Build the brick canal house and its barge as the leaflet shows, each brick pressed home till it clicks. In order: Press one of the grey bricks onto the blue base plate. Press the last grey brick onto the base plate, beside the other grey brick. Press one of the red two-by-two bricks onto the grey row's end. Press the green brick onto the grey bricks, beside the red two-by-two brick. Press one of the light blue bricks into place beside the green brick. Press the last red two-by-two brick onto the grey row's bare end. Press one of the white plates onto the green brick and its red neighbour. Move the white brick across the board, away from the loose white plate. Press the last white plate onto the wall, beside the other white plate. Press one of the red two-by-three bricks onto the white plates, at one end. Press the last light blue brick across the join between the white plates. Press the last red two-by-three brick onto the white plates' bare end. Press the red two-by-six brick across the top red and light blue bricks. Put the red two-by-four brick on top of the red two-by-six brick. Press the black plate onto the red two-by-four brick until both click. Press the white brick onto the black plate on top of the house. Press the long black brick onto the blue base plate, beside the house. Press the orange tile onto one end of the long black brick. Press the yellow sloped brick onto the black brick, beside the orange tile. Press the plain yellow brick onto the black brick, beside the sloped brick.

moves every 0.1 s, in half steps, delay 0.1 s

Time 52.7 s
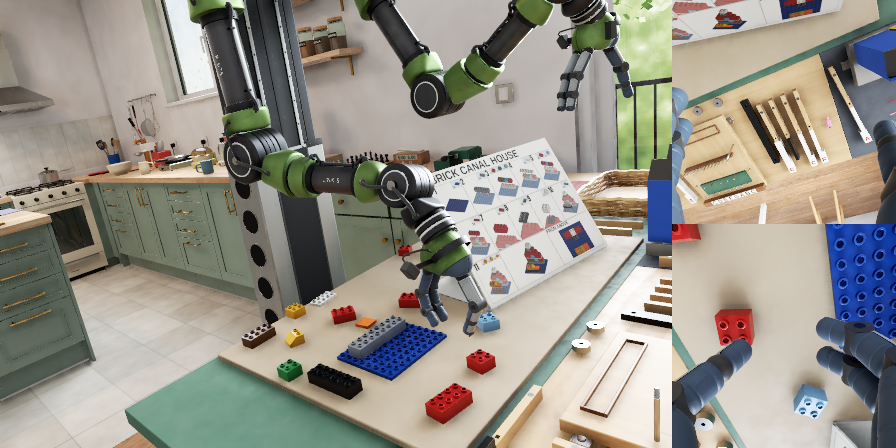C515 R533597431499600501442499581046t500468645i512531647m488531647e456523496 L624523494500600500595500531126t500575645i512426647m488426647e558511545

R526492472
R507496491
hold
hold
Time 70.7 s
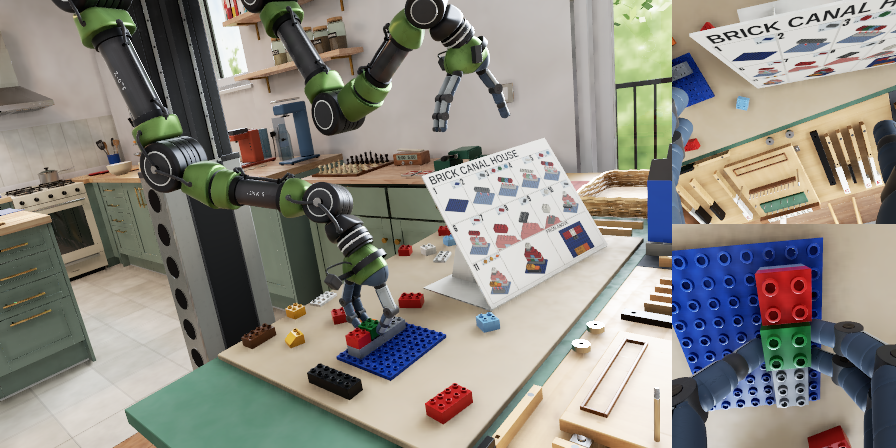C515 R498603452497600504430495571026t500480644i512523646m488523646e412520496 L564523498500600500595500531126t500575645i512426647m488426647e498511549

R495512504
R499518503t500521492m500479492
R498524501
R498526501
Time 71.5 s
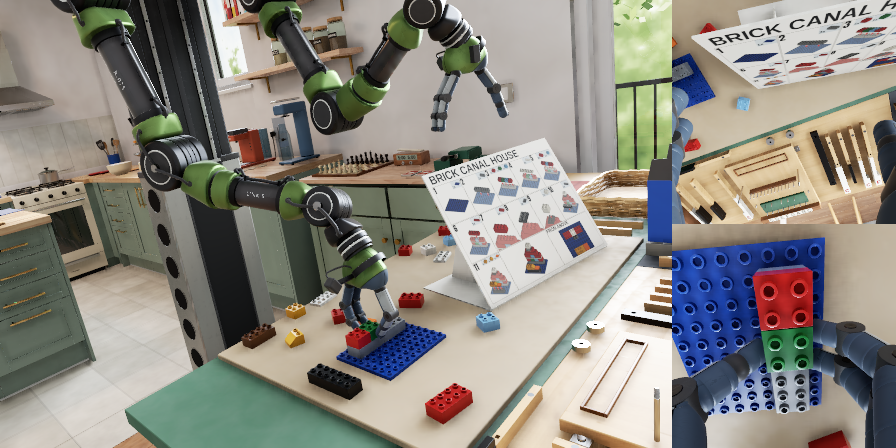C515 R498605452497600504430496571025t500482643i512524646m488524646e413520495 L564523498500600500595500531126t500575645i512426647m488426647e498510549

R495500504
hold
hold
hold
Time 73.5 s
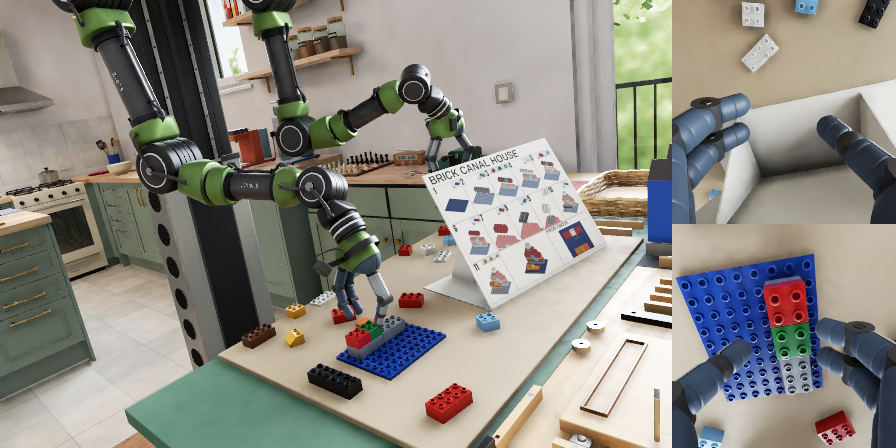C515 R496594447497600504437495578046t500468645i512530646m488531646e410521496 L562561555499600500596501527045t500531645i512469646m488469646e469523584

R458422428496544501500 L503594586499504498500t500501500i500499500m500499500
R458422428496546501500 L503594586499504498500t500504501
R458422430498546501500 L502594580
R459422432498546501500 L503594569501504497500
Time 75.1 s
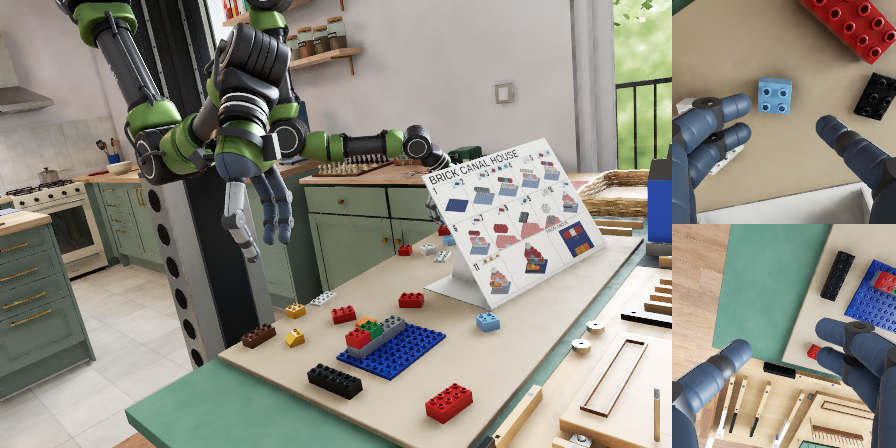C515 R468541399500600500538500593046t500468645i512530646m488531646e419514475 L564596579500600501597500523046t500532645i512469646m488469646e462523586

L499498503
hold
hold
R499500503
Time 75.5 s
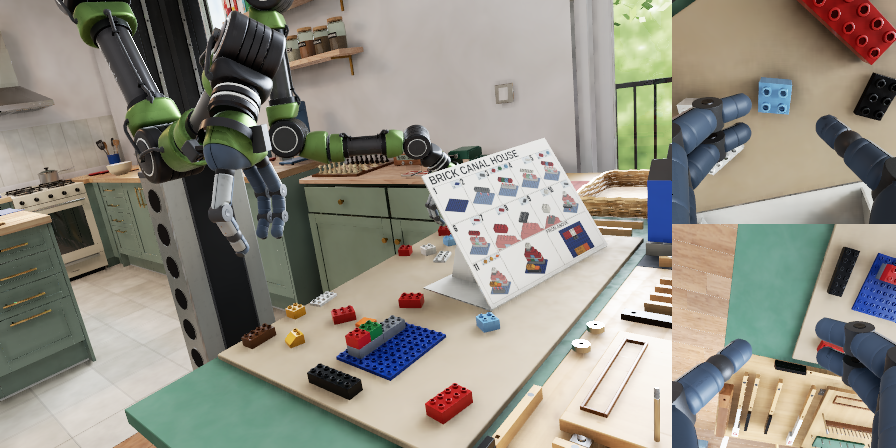C515 R467538397500600500542500591046t500468645i512530646m488531646e420513473 L564595579500600501597500523046t500532645i512469646m488469646e462523586

hold
R499500503
R499500503
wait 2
L491528499498500501500
L483556495
L483568495
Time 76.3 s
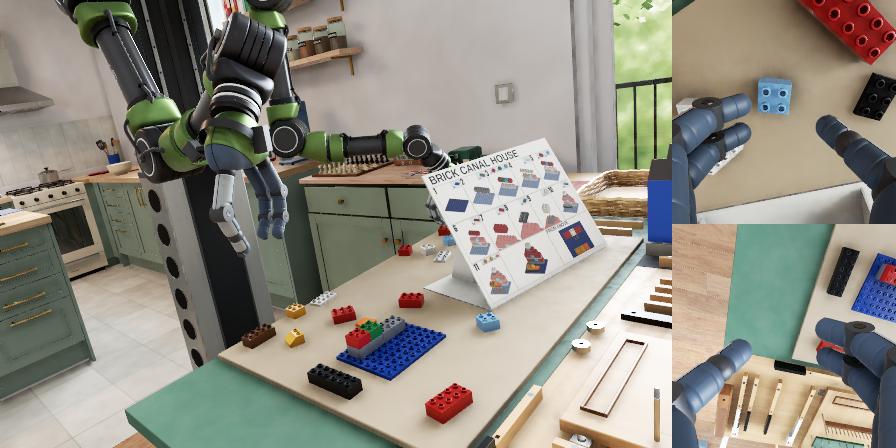C515 R467539397500600500541500591046t500468645i512530646m488531646e420513474 L563596579500600500597500523046t500532645i512469646m488469646e462523586

L490560497
L496550499
L496544501
L498528501
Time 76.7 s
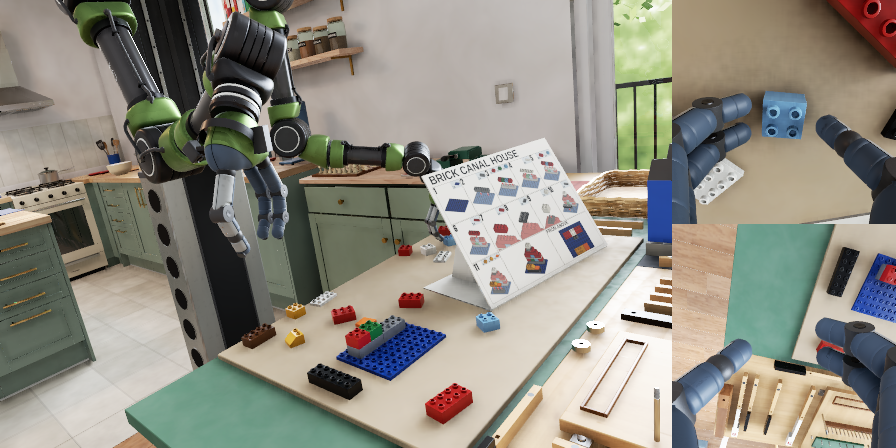C515 R467539397500600500541500591046t500468645i512530646m488531646e420513474 L561608579500600500597500523046t500532645i512469646m488469646e464523585

hold
L498504501
Lt500501500
Li500501500m500501500
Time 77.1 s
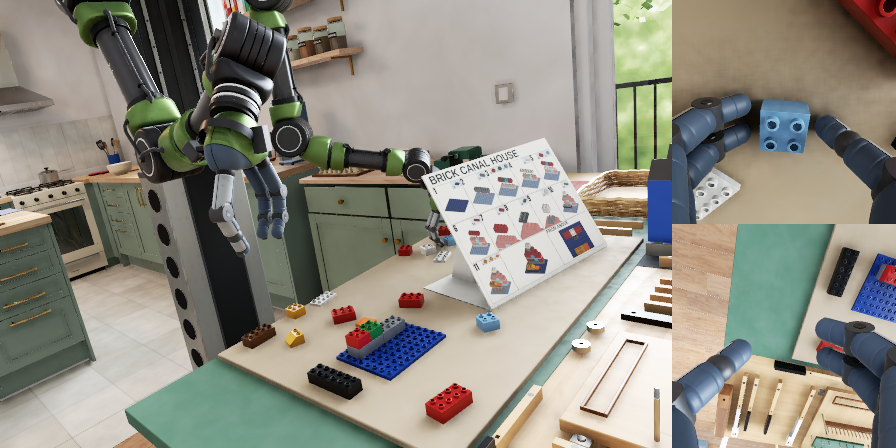C515 R467539397500600500541500591046t500468645i512530646m488531646e420513474 L561611579500600500597500523045t500531645i512469646m488469646e465523585

hold
L498500501
L498496501t500501501i500501501m500501501
R499498503 L498494501
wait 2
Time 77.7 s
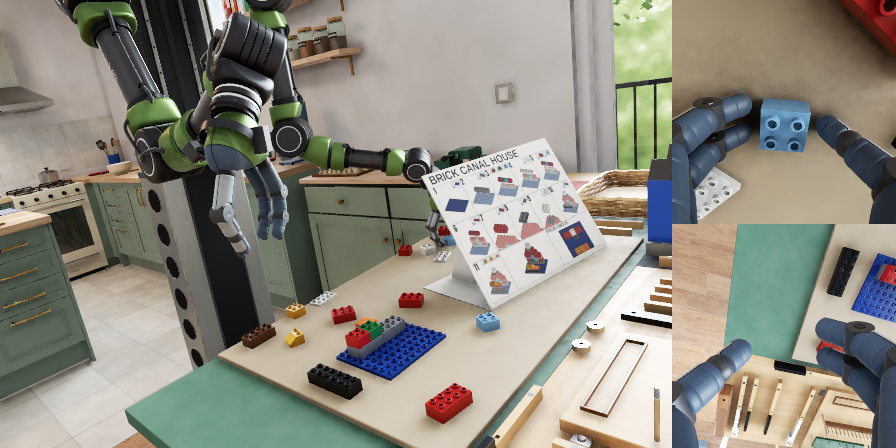C515 R468539397500600500541500591046t500468645i512530646m488531646e420513474 L561611578500600500597500523046t500532646i512469647m488469647e465523585

hold
Li500500499m500500499
hold
Lt500494500i500506500m500506500
Li500505500m500505500
Lt500494499
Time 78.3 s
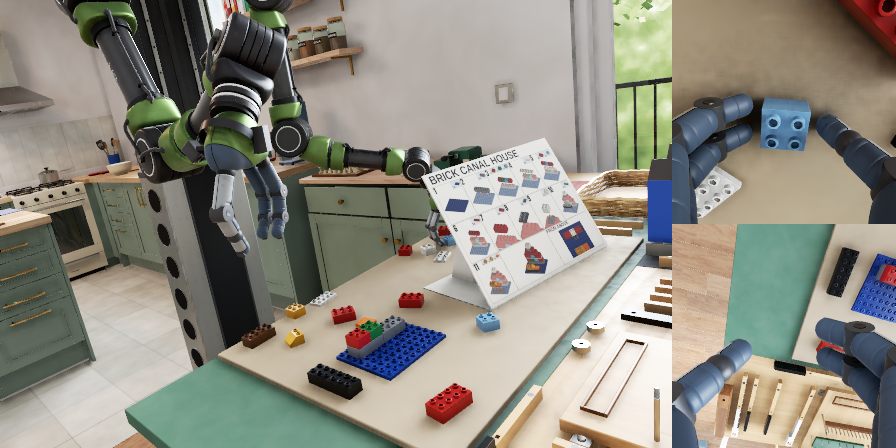C515 R467539397500600500541500591046t500468645i512530646m488531646e420513474 L561610578500600500597500523044t500531646i512470646m488470646e464523585

Lt500494500i500505500m500505500
Lt500494500i500505500m500505500
Lt500495500i500505500m500505500
Lt500499500i500502500m500502500
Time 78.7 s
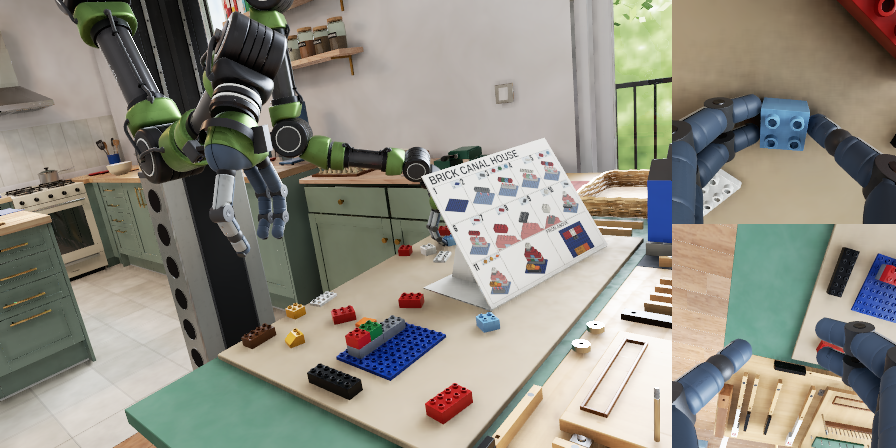C515 R467539397500600500541500591046t500468645i512530646m488531646e420513474 L561610578500600500597500523030t500524646i512477647m488477647e464523585

Lt500490497i500507498m500507498
Lt500481492i500514495m500514495
Lt500474487i500520492m500520492
Lt500475489
Li500521492m500521492
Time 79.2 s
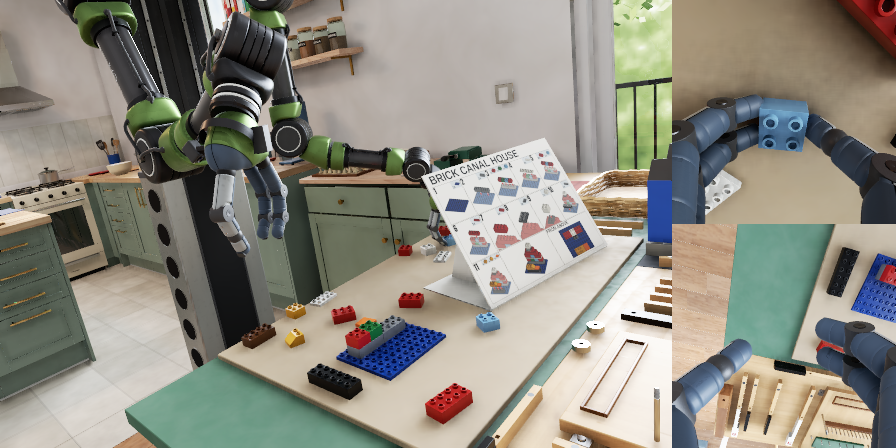C515 R467539397500600500541500591046t500468645i512530646m488531646e420513474 L561610578500600500597500523025t500520645i512478647m488478647e464523585

L495486498t500477490
L490464491500502500500
L476450468500508500500
L453450438500514500500
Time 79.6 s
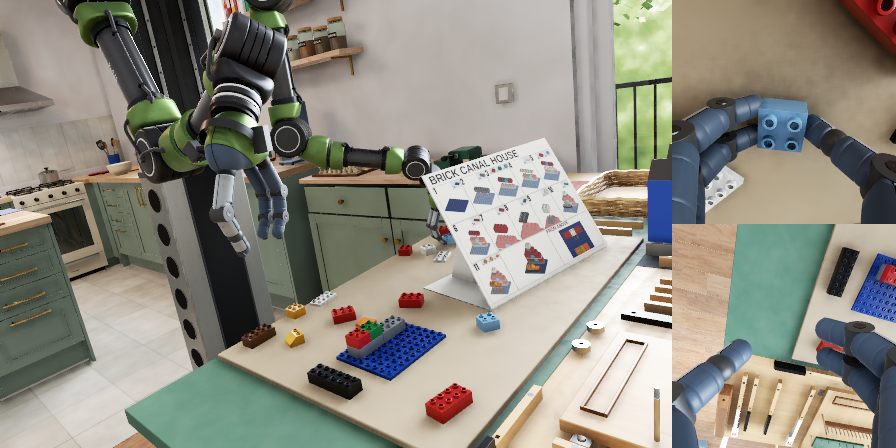C515 R467539397500600500541500591046t500468645i512530646m488531646e420513474 L561608578500600500597500522025t500520644i512478647m488478647e463523585

L434462413500520500500
L425468401500524500500
L424474397500524500500
L423474396501524502500
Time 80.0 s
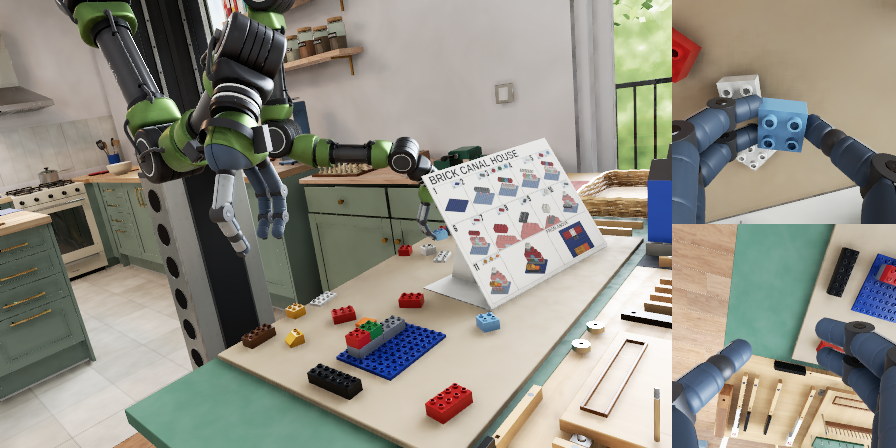C515 R467539397500600500541500591046t500468645i512530646m488531646e420513474 L551601565500600501599500512025t500520644i512478647m488478647e455522589

L425478395501526502500
L426480392499526503500
L430484391499526503500
L431488388499528503500
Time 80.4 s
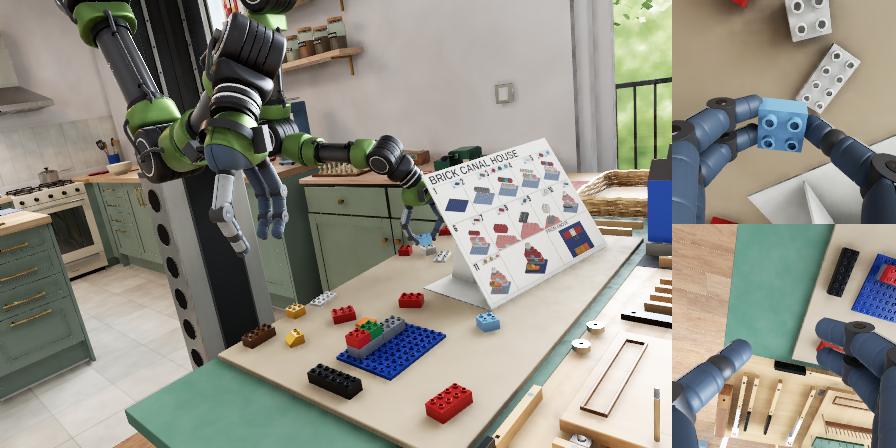C515 R467539397500600500541500591046t500468645i512530646m488531646e420513474 L538597546500600502600500496025t500520644i512478647m488478647e453522596

L436492385499528503500
L439498381499530503500
L443502380499530503500
L445504379499530503500
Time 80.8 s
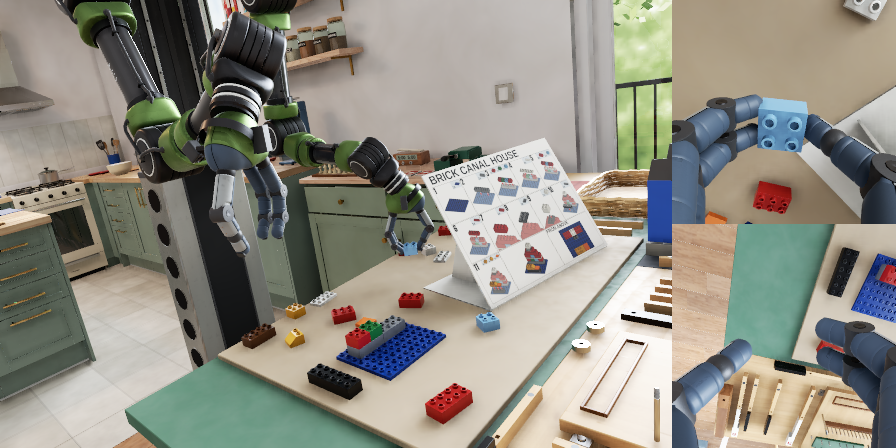C515 R467539397500600500541500591046t500468645i512530646m488531646e420513474 L527595526500600502598501480025t500520644i512478647m488478647e459522596

L449506378499530503500
L451506377499530503500
L454504376497532503500
L455502378497532503500
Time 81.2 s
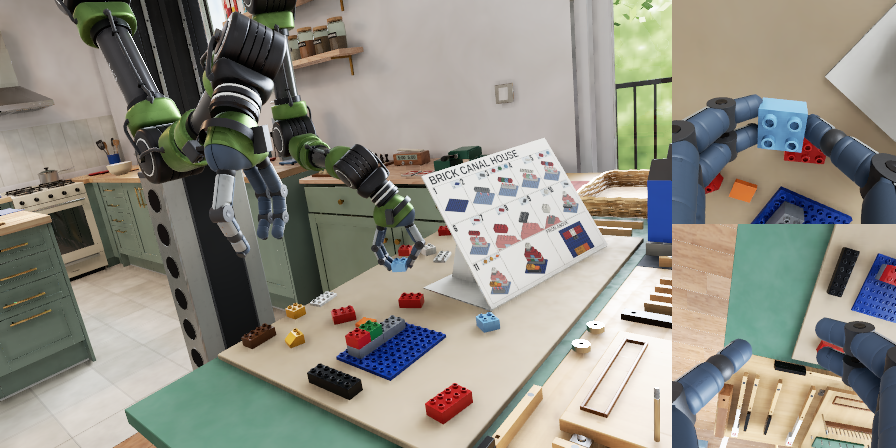C515 R467539397500600500541500591046t500468645i512530646m488531646e420513474 L518596505499600503593502462025t500520644i512478647m488478647e466523587

L457500377499532503500
L459500377499532503500t500478491i500522492m500522492
L463498375499532503500
L463498375499532503500
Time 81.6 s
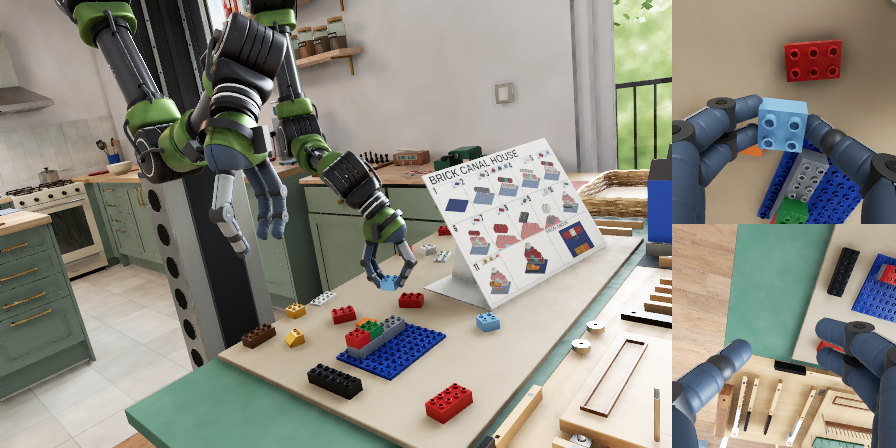C515 R467539397500600500541500591046t500468645i512530646m488531646e420513474 L511597483498600503583503445025t500520644i512478647m488478647e471522572

L467498387499528503500
L472502408499524503500
L481504439499516503500
L491502469
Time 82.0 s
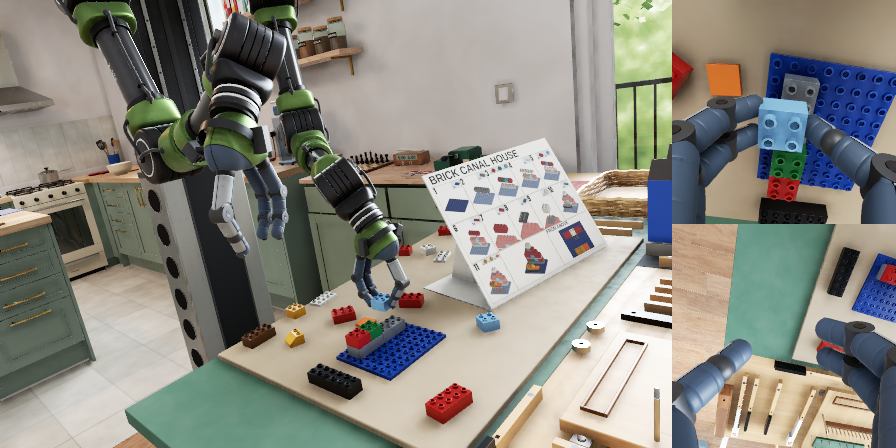C515 R467539397500600500541500591046t500468645i512530646m488531646e420513474 L505597462497600503572504431025t500520644i512478647m488478647e474518554

hold
hold
L499498504
hold
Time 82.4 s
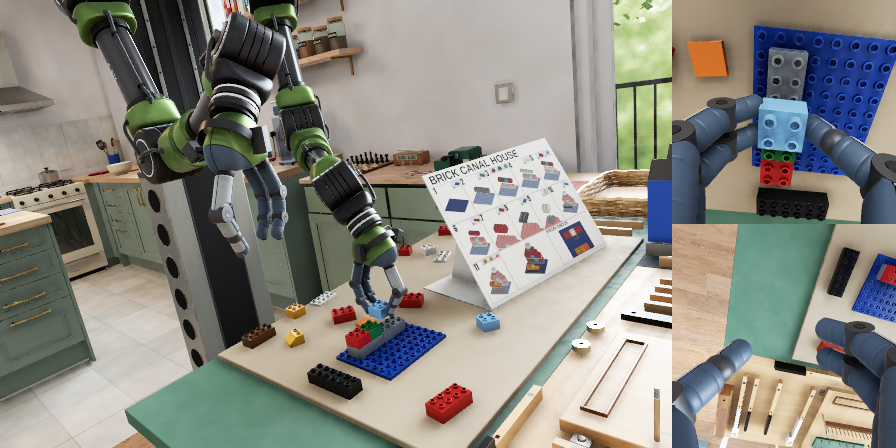C515 R467539397500600500541500591046t500468645i512530646m488531646e420513474 L504597458497600503570504428025t500520644i512478647m488478647e475516550

hold
L498500501
L496504501500502500500
L496516501
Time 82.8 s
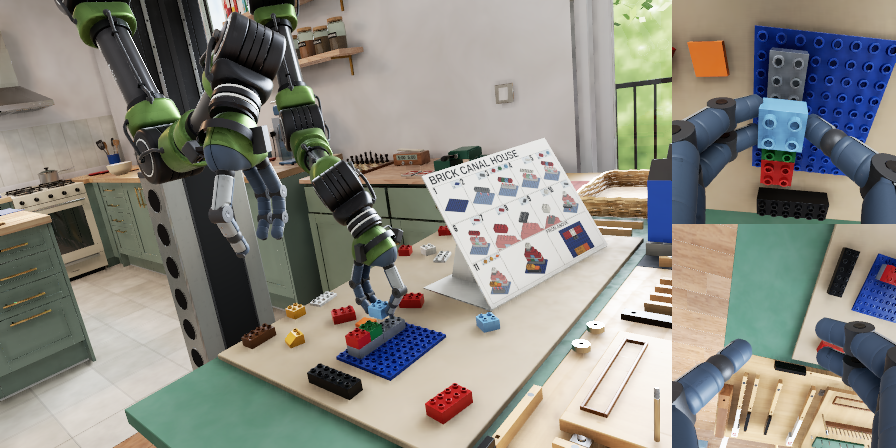C515 R467539397500600500541500591046t500468645i512530646m488531646e420513474 L504598458497600503570504428025t500520644i512478647m488478647e475516550

L496526501
L499526503
L499518503
L499510503
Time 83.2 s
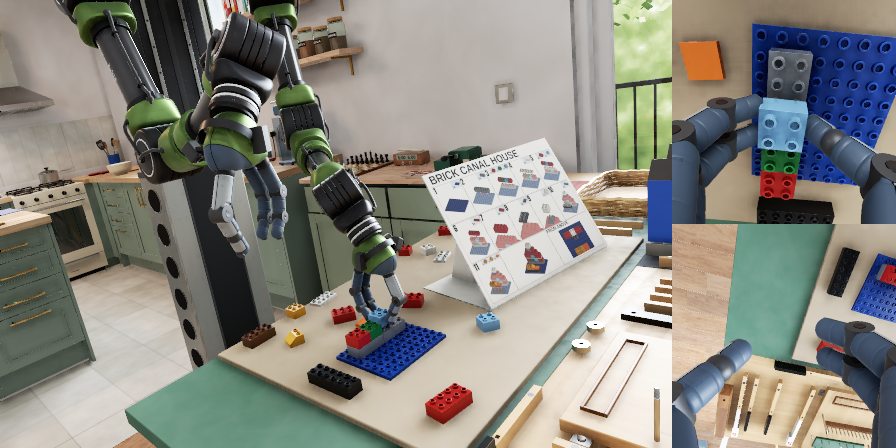C515 R467539397500600500541500591046t500468645i512530646m488531646e420513474 L503602458497600503569505428025t500520644i512478647m488478647e475516549

L499508503
hold
L499502498
L499502498
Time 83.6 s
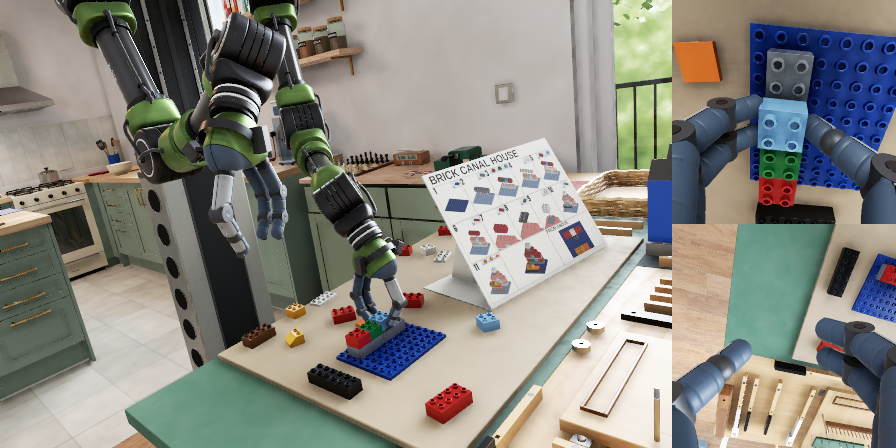C515 R467539397500600500541500591046t500468645i512530646m488531646e420513474 L503603458497600503569504428025t500520644i512478647m488478647e475515548

L499504498
L500510500
L499518503
L499524504
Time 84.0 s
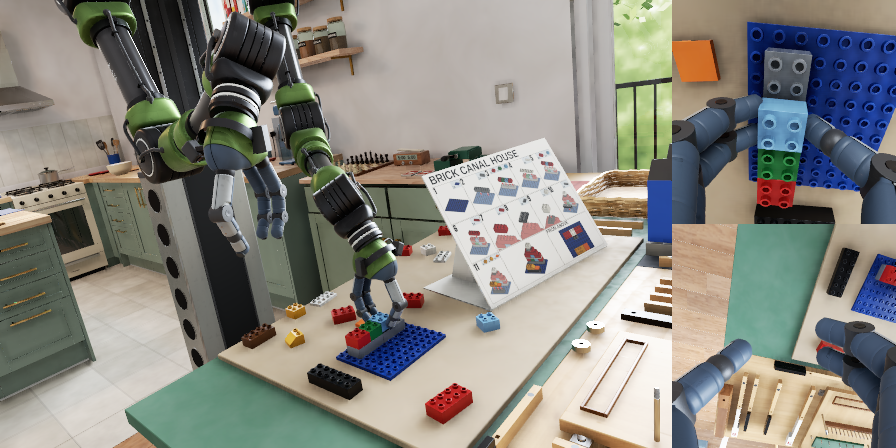C515 R467539398500600500541500591046t500468645i512530646m488531646e420513474 L503604457497600503569504428025t500520644i512478646m488478646e476515547

L499526503
Lt500476490i500520493m500520493
L499520504
L499512504
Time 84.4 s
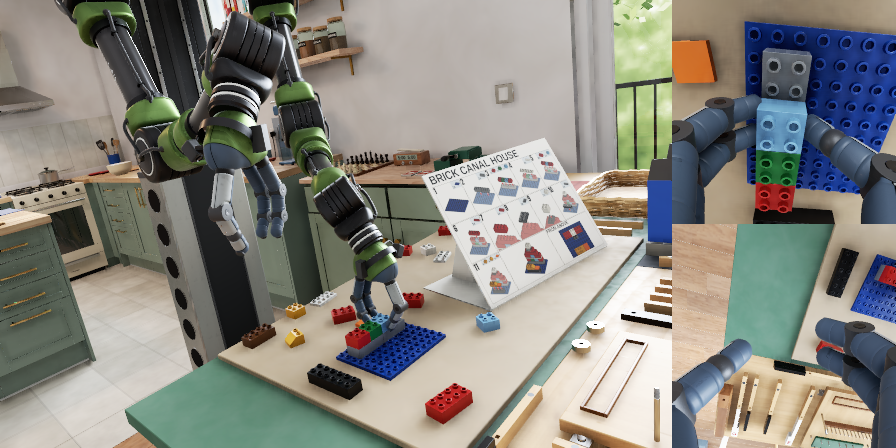C515 R467539398500600499541500591046t500468645i512530646m488531646e420513474 L503605457497600503569504428025t500519644i512477646m488477646e476514546

L498502505
L498500505
hold
hold
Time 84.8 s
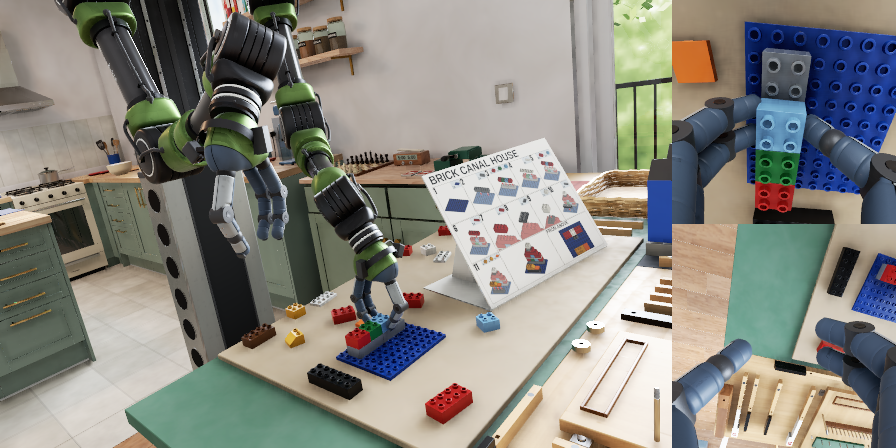C515 R467539397500600500541500591046t500468645i512530646m488531646e420513474 L503605457497600503569504428025t500519644i512477646m488477646e476515547

hold
Lt500488496i500511497m500511497
Lt500499500i500500501m500500501
Lt500501500i500498500m500498500
Lt500502500i500497500m500497500
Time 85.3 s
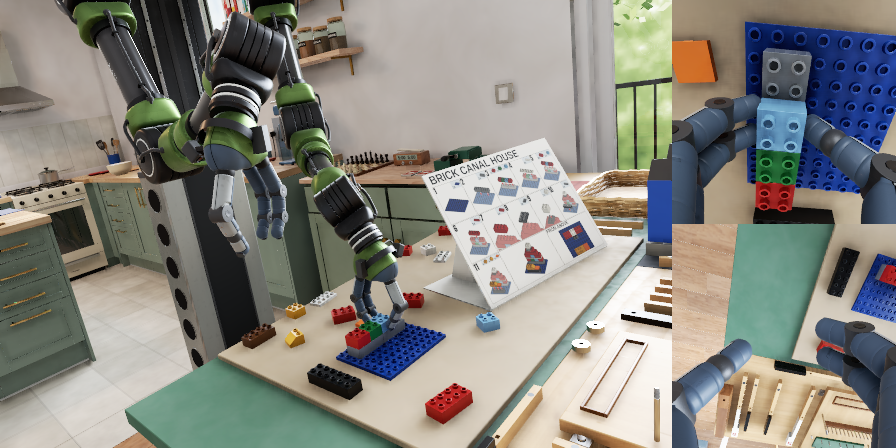C515 R467539397500600500541500591046t500468645i512530646m488531646e420513474 L503604457497600503569504428027t500520644i512476647m488476647e476515547

Lt500503499i500497499m500497499
Lt500508500i500494500m500494500
Lt500510501
Lt500508501i500497500
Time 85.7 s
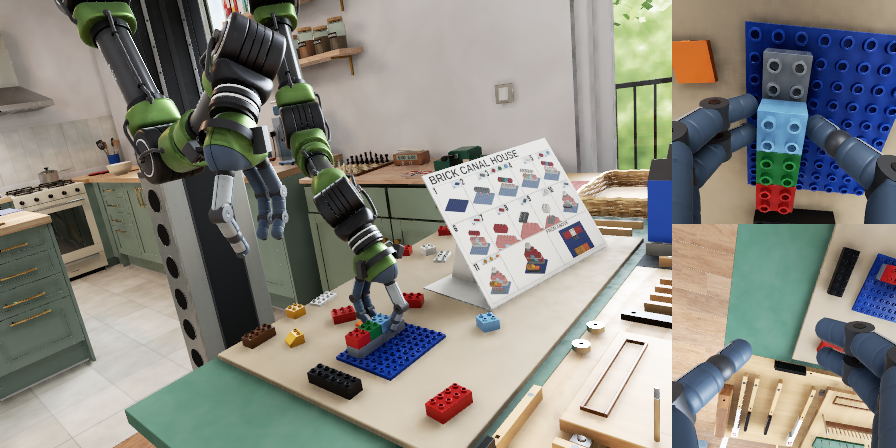C515 R467539397500600500541500591046t500468645i512530646m488531646e420513474 L503605457497600503569504428035t500524644i512472647m488473647e476515547

Lt500504501
hold
L501484504
L502460506500498500500
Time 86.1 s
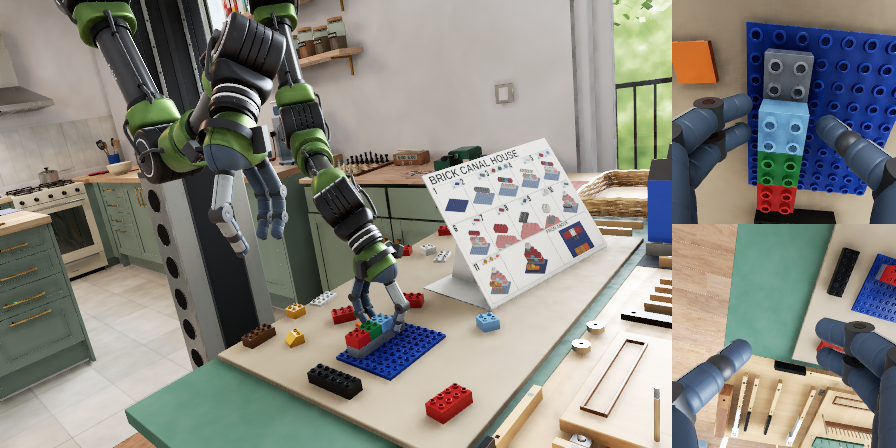C515 R467539397500600500541500591046t500468645i512530646m488531646e420513474 L503605458497600503569504428045t500532645i512470647m488469647e476515547

L505442528500488500500
L512440559501472497500
L520454595501456497500
L526474616501446497500
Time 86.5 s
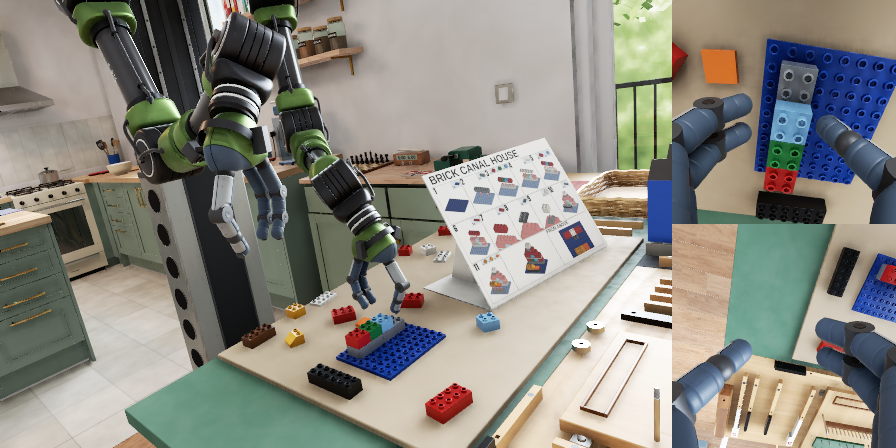C515 R467539397500600500541500591046t500468645i512530646m488531646e420513474 L504596463497600503576504435046t500532645i512470647m488469647e474518554

L529492625501440497500
L532500627501438497500
L532502627501438497500
L530502627501438497500
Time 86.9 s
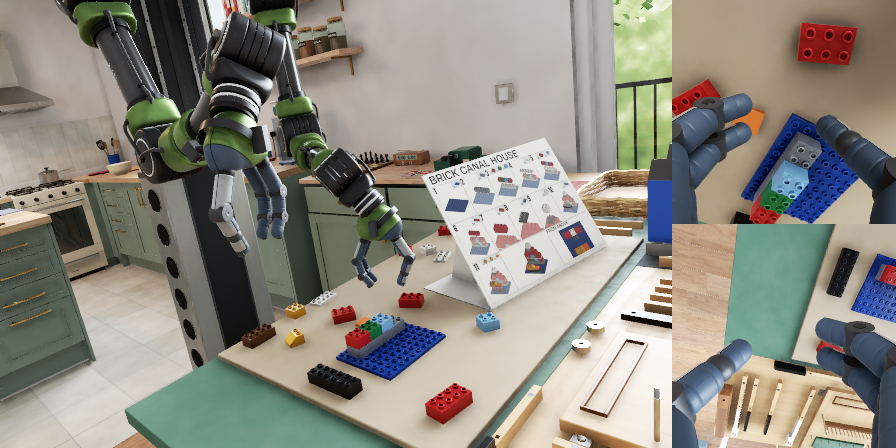C515 R467539397500600500541500591046t500468645i512530646m488531646e420513474 L510594485497600502594503466046t500532645i512470647m488469647e472522570

L527502626501440497500
L527502626501440497500
L530502627501440497500
L530502627501440497500
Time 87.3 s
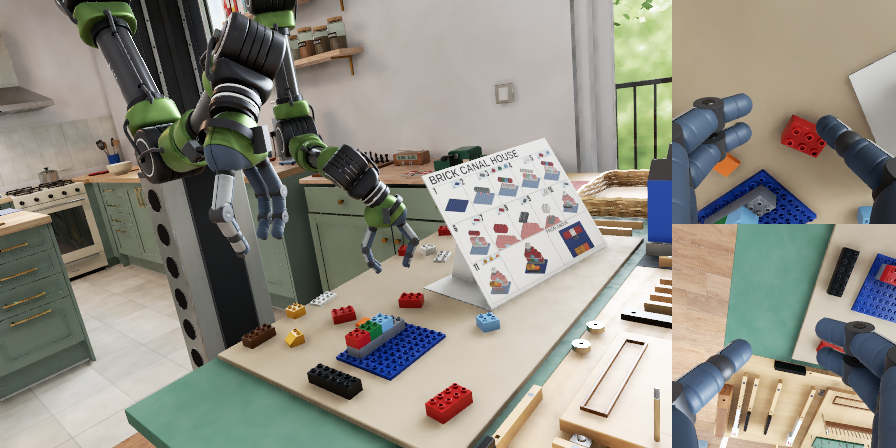C515 R467539397500600500541500591046t500468645i512530646m488531646e420513474 L515594507498600501600502502046t500532645i512470647m488469647e468523584

L529502625501440497500
L529502625501438497500
L529502625501438497500
L529502625501440497500
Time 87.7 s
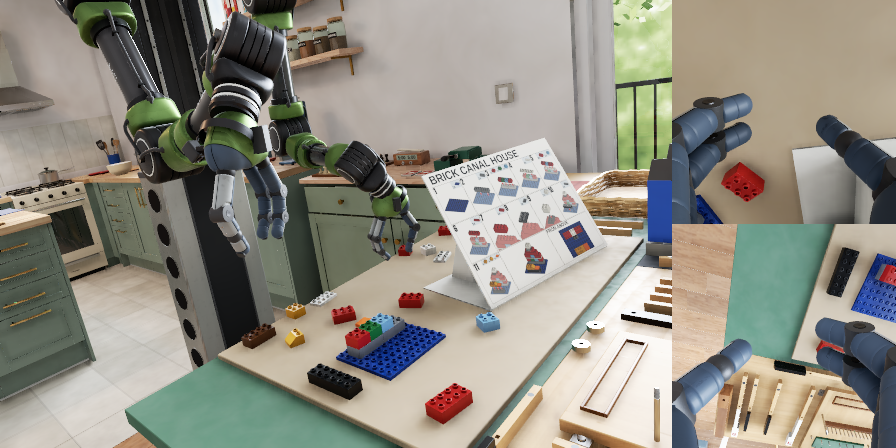C515 R467539397500600500541500591046t500468645i512530646m488531646e420513474 L520595529499600500592501539046t500532645i512470647m488469647e462523594

L529502625501440497500
L527502626502440499500
L527502626502440499500
L529500625501440497500
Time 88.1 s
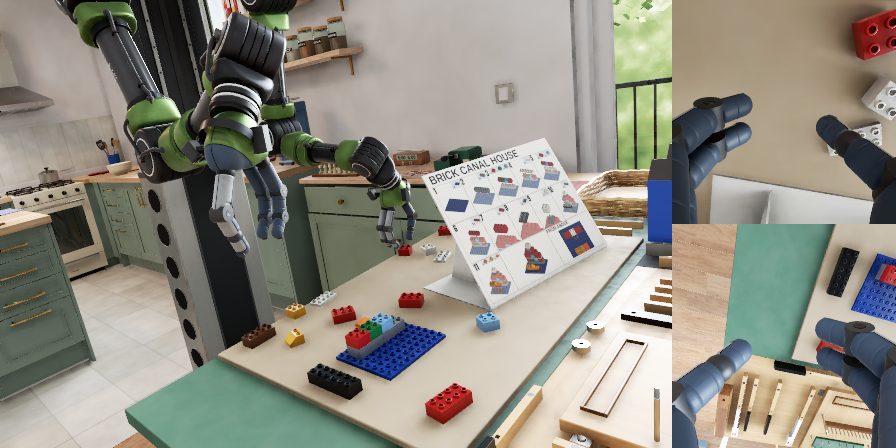C515 R467539397500600500541500591046t500468645i512530646m488531646e420513474 L525595551499600500572501570046t500532645i512470647m488469647e455521599

L526502616501444497500
L522500600501452497500
L517500572502464499500
L509500539
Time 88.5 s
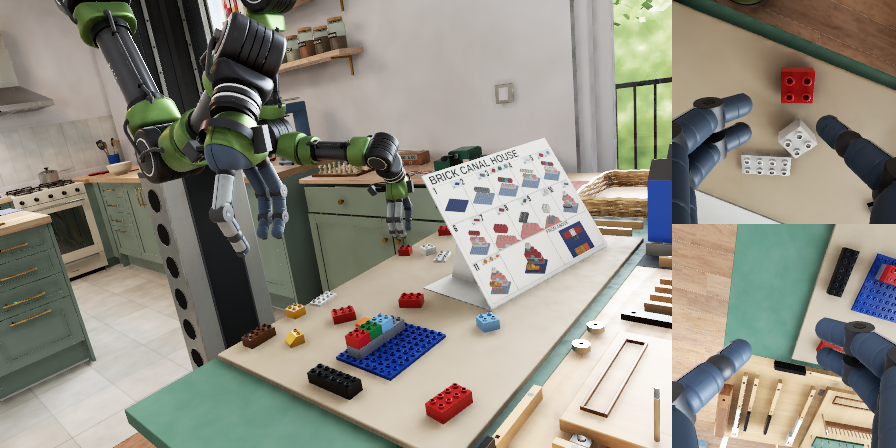C515 R467539397500600500541500591046t500468645i512530646m488531646e420513474 L530595570500600499545501589046t500532645i512470647m488469647e448521596

hold
hold
hold
L491532499
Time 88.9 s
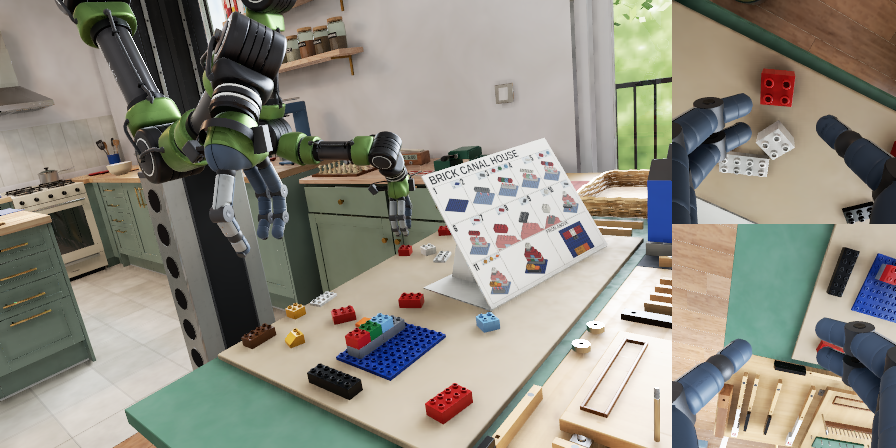C515 R467539397500600500541500591046t500468645i512530646m488531646e420513474 L531596573500600500540500592046t500532645i512470647m488469647e448521594

L484564497
L484582497
L491574499
L496548499
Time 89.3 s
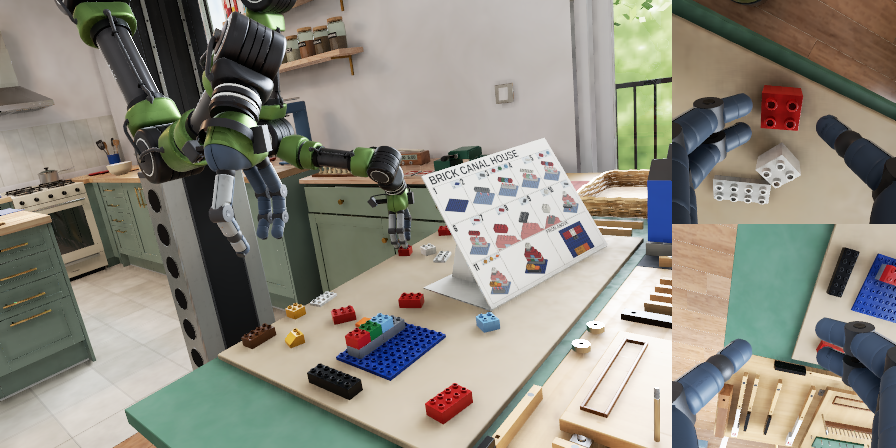C515 R467539397500600500541500591046t500468645i512530646m488531646e420513474 L529606573500600501540500591046t500532645i512470647m488469647e449521594

hold
hold
hold
L499498503
hold
